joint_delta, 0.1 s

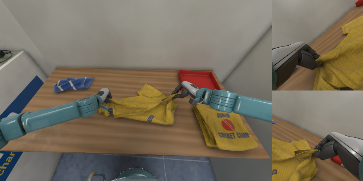R joints 66 66 -88 120 17 -35 94, 491 -202 123, 19 43 -89, 98 0 21, 0, tips 15 39 125, 22 49 125, 4 46 125. L joints 51 44 -79 107 3 -56 82, 520 160 36, 25 -10 -96, -97 5 -25, 0, tips 16 -38 125, 22 -51 126, 5 -46 124. Torso joints 328. Base. Head 0 50. Camera 138 0 579, 64 0 -77, 0 -100 0

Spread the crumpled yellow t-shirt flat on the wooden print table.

Rt506537480i496474486m502489493 L496504500510499494501500t504462479i495526486m500510494
